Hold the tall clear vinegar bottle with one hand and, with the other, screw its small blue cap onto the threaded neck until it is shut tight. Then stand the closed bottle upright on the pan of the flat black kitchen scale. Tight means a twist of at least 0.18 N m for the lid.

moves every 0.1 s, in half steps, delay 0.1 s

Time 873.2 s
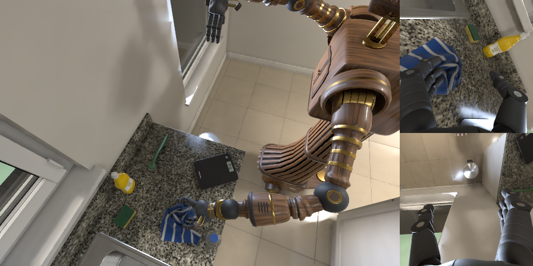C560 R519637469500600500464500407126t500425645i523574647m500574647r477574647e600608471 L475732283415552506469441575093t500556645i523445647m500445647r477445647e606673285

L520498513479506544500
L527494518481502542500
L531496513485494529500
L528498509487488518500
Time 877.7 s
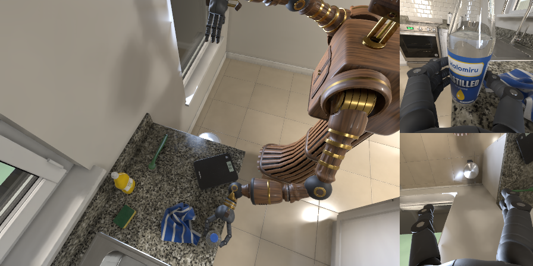C560 R519637469500600500464500407126t500425645i523574647m500574647r477595635e600608471 L509748257452514414413500549061t500541645i523463647m500463647r477463647e616707301

hold
hold
Rr500501499 Lt500493499i500505499m500504499r500505499
Rr500500501 Lt500480496i500512498m500511498r500512498
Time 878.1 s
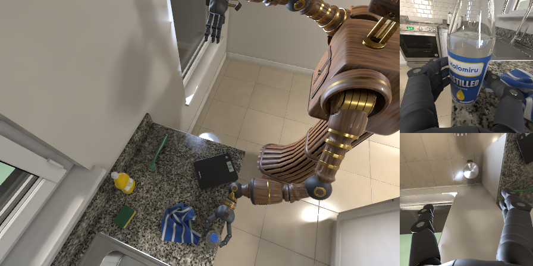C560 R519637469500600500464500407126t500424645i523574647m500574647r477602629e600608471 L509748257452514414413500549061t500541645i523463647m500463647r477463647e616707301

Lt500467491i500518496m500518497r500519496
Rr500501500 Lt500466490i500519496m500519496r500520496
Lt500465489i500521495m500520496r500521495
Rt500503500i500497500m500497500 Li500521496
R498500502498498500500t500512500i500489500m500489500 L500484500r500521496
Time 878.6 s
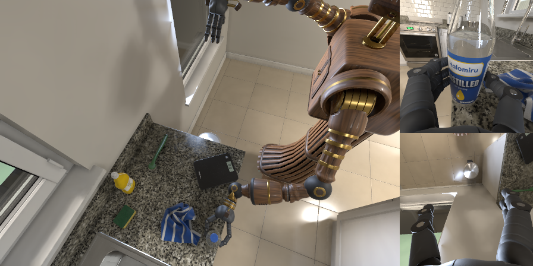C560 R519637469500600500464500407126t500424645i523574647m500574647r477603629e600608471 L509748257452514414413500549057t500539644i523464646m500464646r477464646e616707301

R495504505496496503500i500488500m500488500 L498466502m500520496
R493508509494494503500t500510499i500489499m500489499 L492450515498506500500
R494506511492490503500t500508499i500490499m500490499 L490444536496514503500
R490508514491488506500t500506500i500489500m500489500 L482452562493526505500
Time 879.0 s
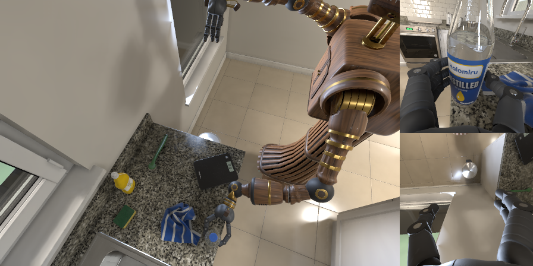C560 R518639469499600498467497406107t500436645i523561647m500561647r477602629e600607472 L508743258450514415414500550057t500539644i523464647m500464646r477464646e616703298

R485512517489486508500t500506500i500488500m500488500e479542522 L474468586491536508500
R483514517487484508500t500507500i500487500m500487500e478554526 L472482598489538508500
R481520519487482508500t500508500i500488500m500488500e486538525 L475488602489540506500
R481520521488480510500t500508500i500489500m500489500e490522524 L479488601489540506500
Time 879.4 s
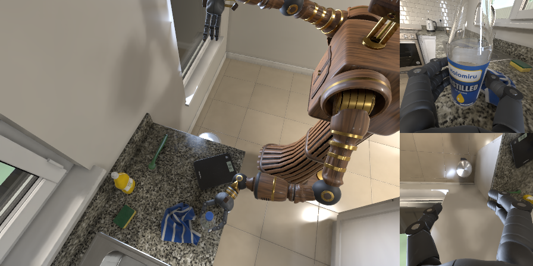C560 R514641472495599489477488403087t500443645i523548647m500548647r477602629e597616477 L502736276431506428428500570057t500539644i523464647m500464646r477464646e620703296

R483520519488478510500t500509500i500495500m500495500e496518523 L483488602491538508500
R485518521488478512500t500510500i500496500m500496500e494522523 L487486604491538506500
R485520521488476514500t500510499e492528524 L488486606489538504500
R487526520490476512500t500501500i500499500m500499500e493534521 L487490604489538504500
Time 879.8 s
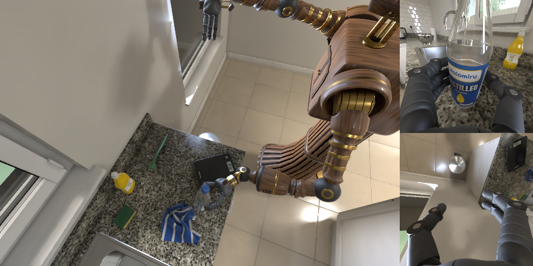C560 R510646476490597479495478403069t500452645i523539647m500539647r477602629e595621482 L497734299413499451451503587057t500539644i523464647m500464646r477464646e625707300

R487524518492476512500t500506499i500493499m500493499r500499501 L485490604489538504500
R491524516494474513500t500502500i500499500m500499500r500500499 L488494606488538502500
R494522513496474513500t500505500 L489494605488536502500
R498522513496474513500t500506500i500498500m500498500r500501499 L491492605488536502500
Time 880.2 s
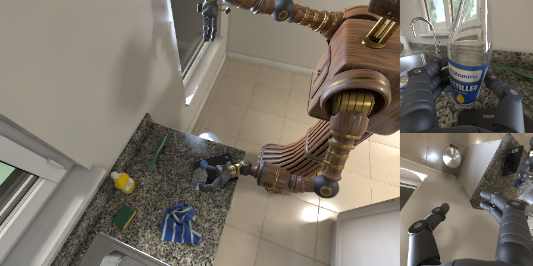C560 R506652479486594470516473405059t500457645i523534646m500534646r477602630e594629487 L494733322403494478477511597057t500539644i523464647m500464646r477464646e628713305

R500524512496474513500t500503500i500502500m500502500r500504496 L494492607488536500500
R500526510498476513500r500504496 L494494607488534500500
R498524511500476512500 L494494607488532500500
R500526510500474514500r500503498 L496494606488532500500
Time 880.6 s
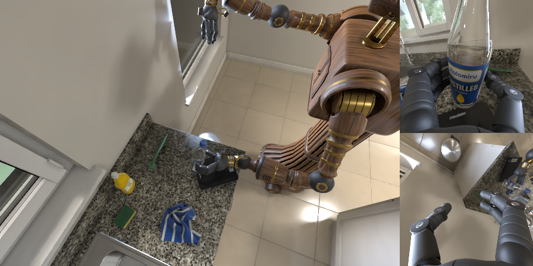C560 R505657482483592465537473411057t500461645i523536646m500536646r477600631e593638489 L492732346400492505503520598057t500539644i523464647m500464646r477464646e628719312

R501524508500474514500r500502498 L496492608488532500500
R503524508500476514500r500503497 L498492608488532500500
R501522508502478514500 L499490604489530498500
R503520506502482512500 L500492581491522497500
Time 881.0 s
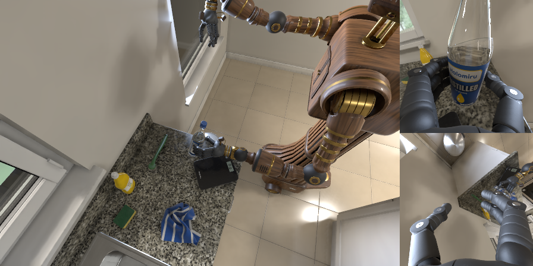C560 R505663483480590462556479420058t500461645i523537646m500537646r477601630e593646491 L491732370404494528525530592057t500539644i523464647m500464646r477464646e626725322

R503510504501488508500 L499490555494514499500
R504508501501492506500 L501492540496512499500
R504506501501492506500 L500490538496512499500
R503508504501492506500 L500494538496510501500
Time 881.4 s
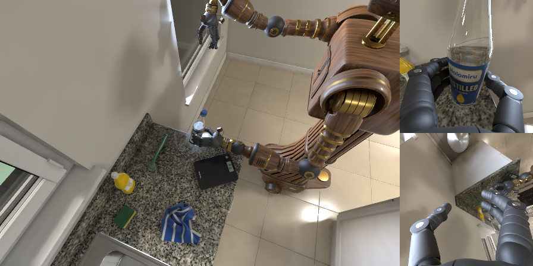C560 R504666484478589461566484426058t500461645i523537646m500537646r477603629e593652492 L491731385409497541537534586057t500539644i523465647m500464646r477464647e624728329

R503510506501490508500 L500492549494512499500
R503516508502484512500 L499492575491518497500
R504520510503480516500 L496492598487522496500
R506524509503478516500 L494492609485524494500
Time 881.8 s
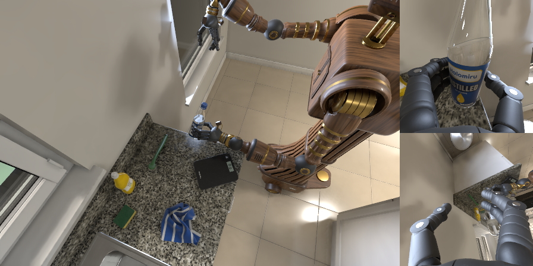C560 R504669485476589460573489433058t500461645i523537646m500537646r477603629e594656492 L490731397413501550546538580057t500539644i523465647m500464646r477464647e621730336

R506524509503478516500 L494492610485524494500
R505520507503480516500 L494492609485522492500
R507518505502484514500 L494490609482522491500
R509516503504484511500 L494488610482522491500
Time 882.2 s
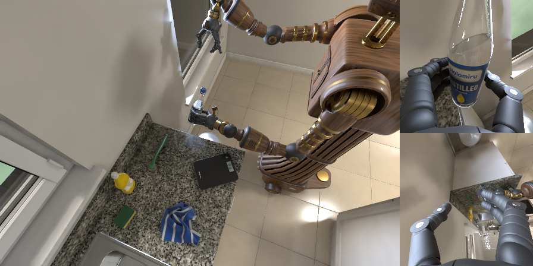C560 R505675487472586458584501445058t500461645i523537646m500537646r477603629e595664493 L489731421423511563561545566057t500539644i523465647m500465646r477464647e614732354

R509514503504486510500 L496486610482522491500
R507512505502488510500 L500484608482522491500
R507510505502488510500 L505482599484522491500
R507508503503490508500 L508482584486520492500
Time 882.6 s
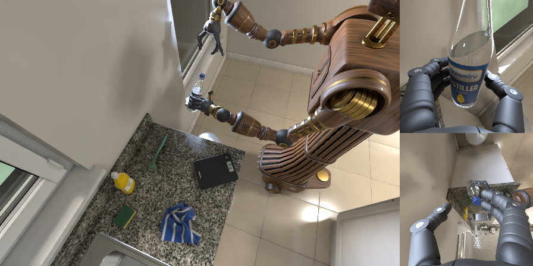C560 R506678488469585457589509455058t500461645i523537646m500537646r477603629e597670494 L488729446436526572573548548057t500539644i523465647m500465646r477465647e604729374

R506506499503492506500 L509482567489516494500
R506504497501494504500 L510484547491510495500
R506502499501496504500 L509486531493508497500
L507490515498504498500
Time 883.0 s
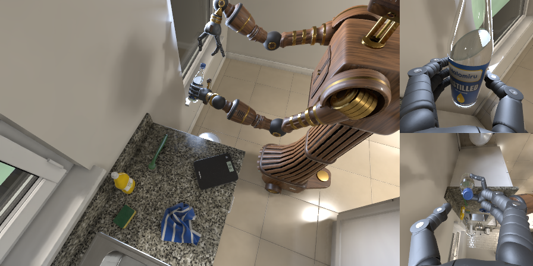C560 R506680489468584456591514461058t500461645i523537646m500537646r477603629e598673494 L489727462446536576581548534057t500539644i523465647m500465646r477465647e599724386

hold
hold
hold
hold
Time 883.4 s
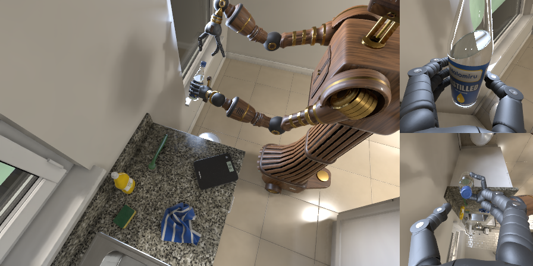C560 R507681489468584456591515461058t500461645i523537646m500537646r477603629e598674494 L490727464448537577582548532057t500539644i523465647m500465646r477465647e598723387

hold
R506496497 L504494497
R506494497
hold
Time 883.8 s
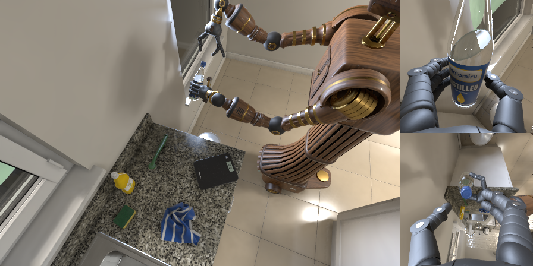C560 R507681489468584456591515461058t500461645i523537646m500537646r477603629e598674494 L490727464448537577582548532057t500539644i523465647m500465646r477465647e598723387

hold
hold
R497514492500502498500t500505500i500495500m500495500
R491530483500504498500
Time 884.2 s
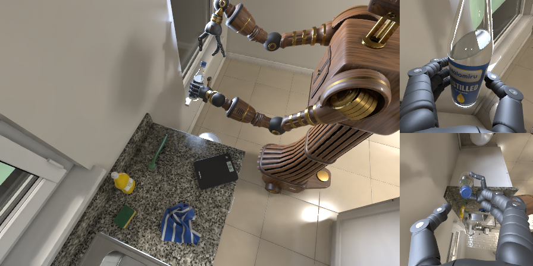C560 R507680488468584456591515461058t500461645i523537646m500537646r477603629e598674494 L490727464448537577582548532057t500539644i523465647m500465646r477465647e598723387

R486540476500504500500t500505500
R483544472500504500500t500505500i500495500m500495500
R488536476t500505500i500495500m500495500
R493526485t500505500i500495500m500495500
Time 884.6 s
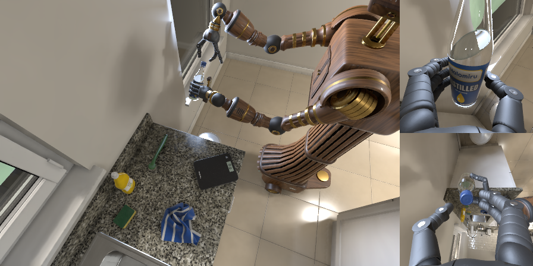C560 R503689484468584456590513459048t500466645i523532646m500532646r477603629e598676490 L490727464448537577582548532057t500539644i523465647m500465646r477465647e598723387

R499512494t500505500i500495500m500495500 L504492499
Rt500505500i500495500m500495500
Rt500505500i500495500m500495500
Rt500505500i500495500m500495500
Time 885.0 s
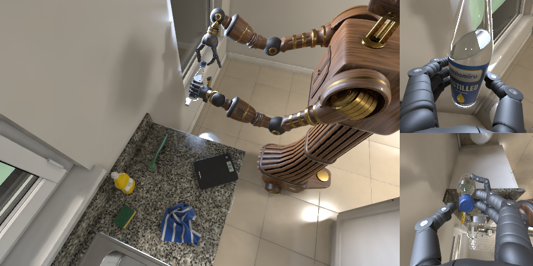C560 R502693482467584457590513458037t500471645i523526646m500526646r477603629e598678489 L490726464448537577582548532057t500539644i523465647m500465646r477465647e598723387

Rt500505500i500495500m500495500
Rt500505500i500496500m500495500
Rt500502500i500495500m500501500
Rt500500499i500496500m500501500
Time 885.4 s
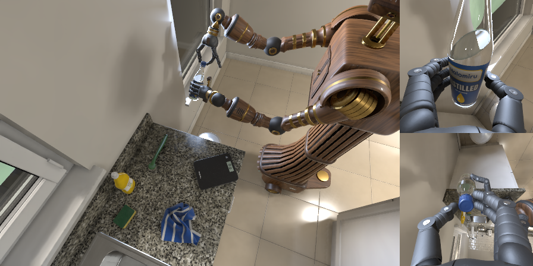C560 R502693482467584457590513458028t500476645i523521646m500522647r477603629e598678489 L490726464448537577582548532057t500539644i523465647m500465646r477465647e598723387

Ri500496500
Ri500495500
hold
Rt500499500i500495500
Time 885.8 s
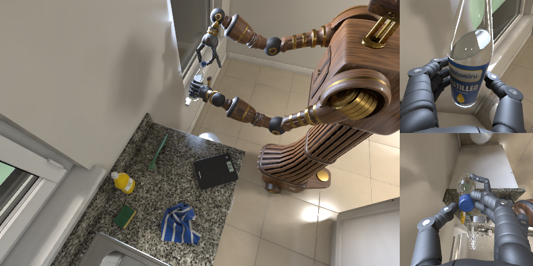C560 R502693482467584457590513458030t500475645i523516646m500523647r477603629e598678489 L490726464448537577582548532057t500539644i523465647m500465646r477465647e598723387

Ri500495500
Ri500495500
Ri500495500
Ri500495500
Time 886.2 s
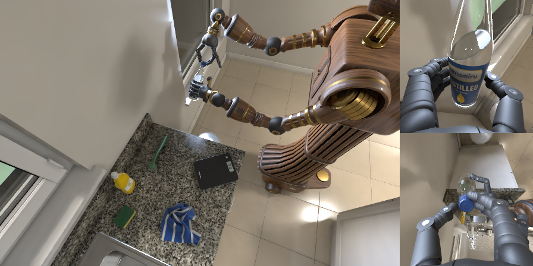C560 R502693482467584457590513458030t500475644i523510647m500523647r477603629e598678489 L490726464448537577582548532057t500539644i523465647m500465646r477465647e598723387

Ri500495500
Rt500509498i500494497m500492498r500497502
Rt500516495i500489494m500486496r500494505
Rr500494505
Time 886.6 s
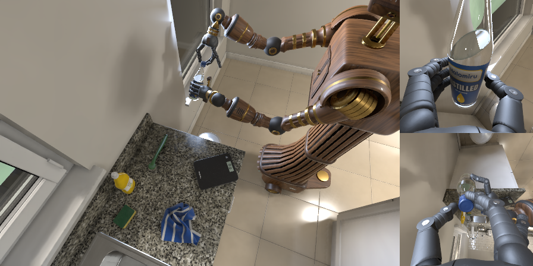C560 R502693482467584457590513458029t500475644i523506647m500522647r477602629e598678489 L490726464448537577582548532057t500539644i523465647m500465646r477465647e598723387

Rt500517494i500491496m500484495r500494505
Rt500519493m500480493r500494505
Rt500520492i500497499m500478492r500493505
Rt500515494i500499500m500483494r500496503
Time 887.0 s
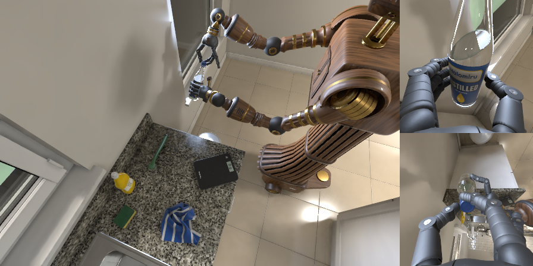C560 R502693482467584457590513458025t500480644i523497642m500523647r477595635e598678489 L490726464448537577582548532057t500539644i523465647m500465646r477465647e598723387

Rt500504498i500501500m500494498r500501499
Rt500498500i500502500m500501500r500504497
Rt500497500i500503500m500501500
Rt500496500i500504501m500502500
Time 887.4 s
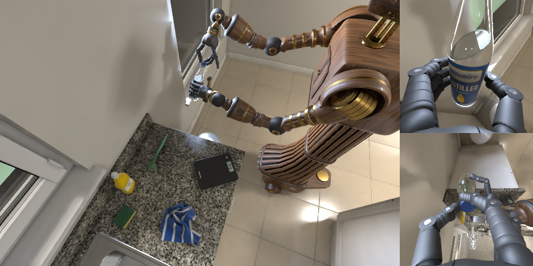C560 R502693482467584457590513458027t500479644i523497642m500524647r477593637e598677489 L490726464448537577582548532057t500539644i523465647m500465646r477465647e598723387

Rt500495500i500506501m500503500
Rt500491500i500523503m500507499r500504497
Rt500494501i500529504m500504500r500506496
Rt500498501i500533503m500500499r500506495
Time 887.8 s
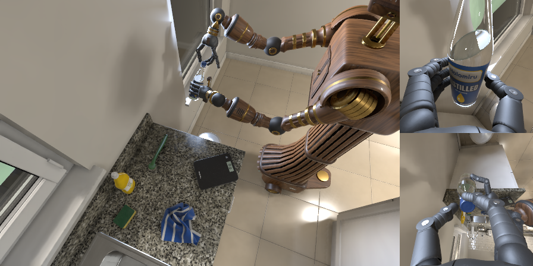C560 R502693482467584457590513458036t500474644i523504643m500528647r477596635e598678489 L490726464448537577582548532057t500539644i523465647m500465646r477465647e598723387

Rt500500501i500515502m500497500
Ri500503501r500502498
hold
Ri500496500r500501499
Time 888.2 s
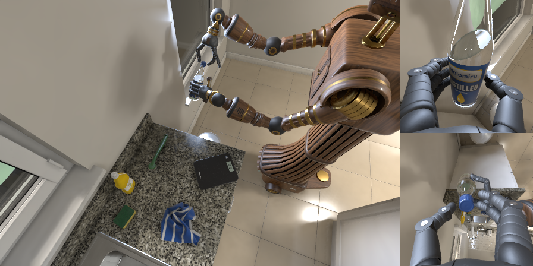C560 R502693482467584457590514458038t500471645i523531646m500528647r477601630e598678489 L490726464448537577582548532057t500539644i523465647m500465646r477465647e598723387

Rr500501499
Ri500499500
R502498498t500504500i500496500m500496500
R501498494t500505500i500495500m500495500
R500498490t500505500m500495500
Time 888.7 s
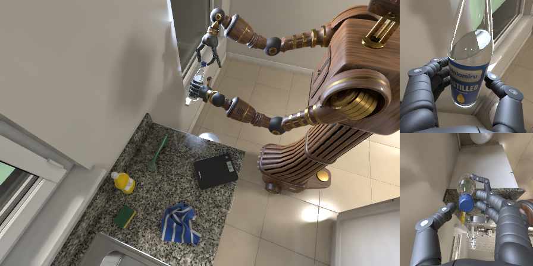C560 R502693482467584457590513458037t500472645i523527646m500526647r477602629e598677489 L490726464448537577582548532057t500539644i523465647m500465646r477465647e598723387

R500500490t500505500i500495500m500495500
Rt500505500i500495500m500495500
R504498499t500502500m500498500
Rt500499500i500495500m500500499
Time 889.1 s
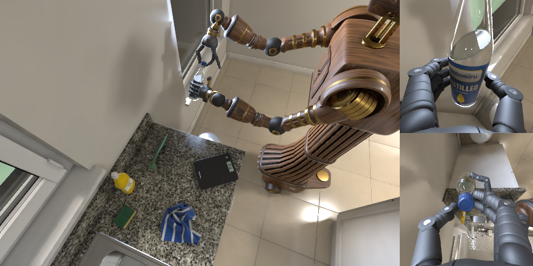C560 R501693480467584457590514458027t500477645i523521646m500522647r477602629e598677488 L490726464448537577582548532057t500539644i523465647m500465646r477465647e598723387

Ri500495500m500500499
Ri500495500
Ri500495500
Ri500495500
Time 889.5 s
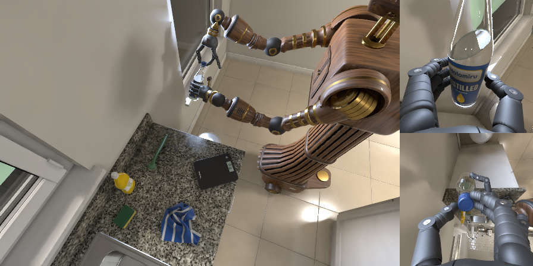C560 R502693480467584457590513458028t500476645i523516647m500522646r477602629e598678488 L490726464448537577582548532057t500539644i523465647m500465646r477465647e598723387

Rt500508498i500496498m500496499r500499501
Rt500518493i500489495m500488496r500496503
Rr500494505
Rt500517494i500489495m500488496r500494505
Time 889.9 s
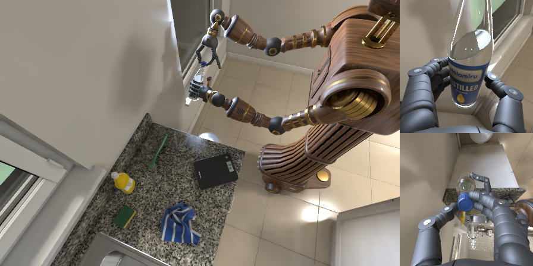C560 R502693480467584457590513458025t500478645i523513646m500520646r477601630e598678488 L490726464448537577582548532057t500539644i523465647m500465646r477465647e598723387

Rt500519493i500486494m500486496r500494505
Rt500522491i500484493m500483494r500494505
R502496500498502498500r500493504
R502498500495514493500t500521491r500493504
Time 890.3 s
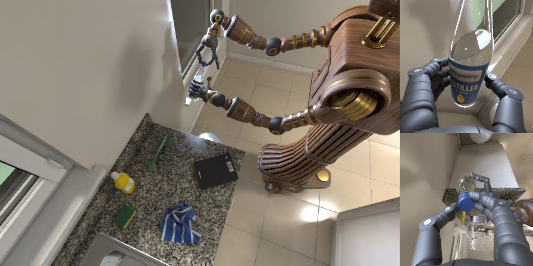C560 R502693480467584457590513458023t500479644i523513646m500520646r477594636e598677488 L490726464448537577582548532057t500539644i523465647m500465646r477465647e598723387

R502498500489530486500i500483493r500493504
R500498500482548475500r500493504
R498498502477560469500
R500498502482552475500t500522490i500482492m500482493r500494503
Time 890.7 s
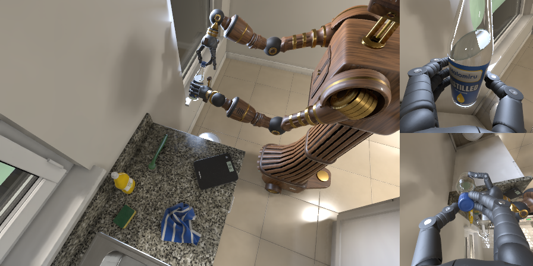C560 R501693481468584456579499439023t500479644i523513646m500520646r477586641e598677488 L490726464448537577582548532057t500539644i523465647m500465646r477465647e598723387

R502498500487536482500t500525488i500480490m500479492r500494503
R502498500487530486500t500524489i500481491m500480492r500495503
R502498502489528486500t500520491i500484493m500483494r500496502
R502498502489528486500
